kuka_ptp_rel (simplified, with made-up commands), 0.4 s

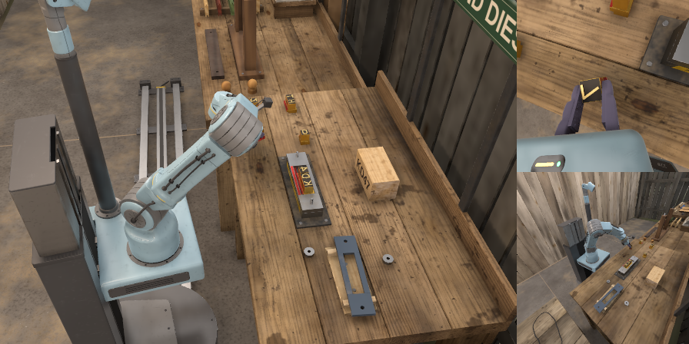R joints 39 40 94 137 -114 61 -101, 438 197 73, 59 22 -77, 36 -93 1, 26. Torso joints 398. Base. Camera 81 -1012 1084, 21 70 -68, 96 -28 0

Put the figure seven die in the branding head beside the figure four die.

PTP_REL {A1 -5.24, A2 -6.64, A3 -6.42, A4 -5.81, A5 6.23, A6 14.75, A7 12.03}
GRIP(0.0)
SET_torso({t1 -0.9})
